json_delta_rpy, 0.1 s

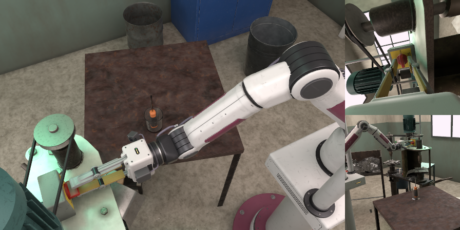R 199 780 424, 1 100 0, 0 0 -100, 34. Camera -163 711 1107, 53 -26 -81, -44 -90 -1

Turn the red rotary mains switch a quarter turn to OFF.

{"arm": {"position": {"x": 0.1, "y": 0.3, "z": 0.1}}}
